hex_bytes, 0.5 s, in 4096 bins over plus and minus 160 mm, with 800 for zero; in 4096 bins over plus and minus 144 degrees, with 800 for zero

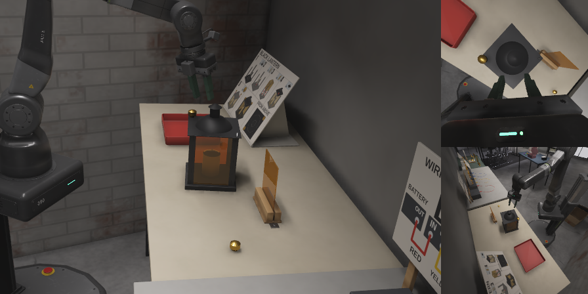R -15 450 1334, 26 96 9, 77 -15 -62, 42. Base. Camera 738, 3 42 91, 100 -8 0

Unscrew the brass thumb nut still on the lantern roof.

A0A3FE99F84D7478B19E5800800800
